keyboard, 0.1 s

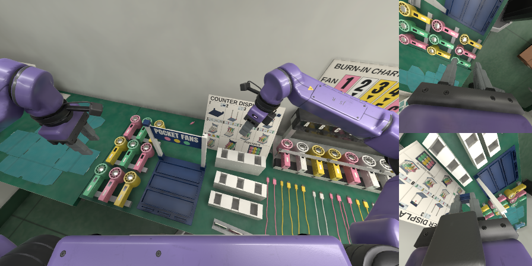R 171 449 336, -22 98 -2, -64 -16 -75, 22. L -329 387 236, 0 100 0, 0 0 -100, 40. Base. Head 0 54. Camera 761, 0 81 58, 100 0 0

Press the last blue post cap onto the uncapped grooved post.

R> a26 r8 s1 q4 j2 x10
